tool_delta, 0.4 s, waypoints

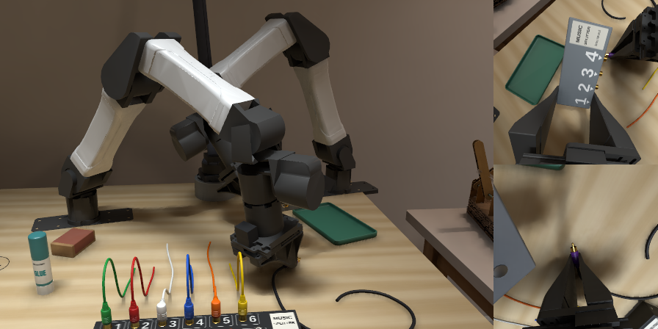R 73 371 656, 15 98 12, 68 -1 -73, 11. L 50 301 785, 52 79 -32, -73 21 -65, 55. Camera 385, 0 30 96, 100 0 0

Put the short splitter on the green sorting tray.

R511499430489505498490 L529492504496513493490
